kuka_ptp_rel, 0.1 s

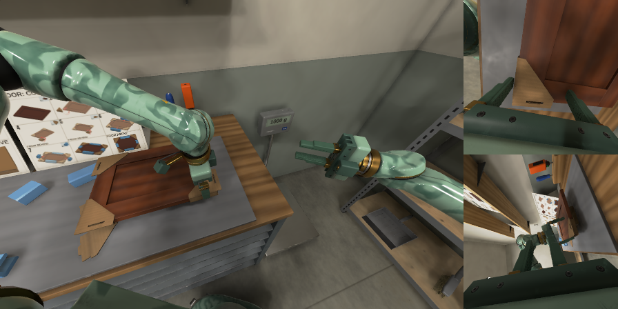R joints 62 57 -64 106 -31 46 -12, 479 -101 218, 10 100 0, -1 0 -100, 30. L joints 126 34 -127 124 111 -76 46, 419 166 100, 13 7 -99, 86 50 15, 104. Torso joints 304. Base. Head 12 45. Camera 159 17 492, 69 15 -71, 21 -98 0

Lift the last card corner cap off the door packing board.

L: PTP_REL {A1 0.79, A2 -0.01, A3 0.25, A4 0.41, A5 0.91, A6 -0.31, A7 0.14}
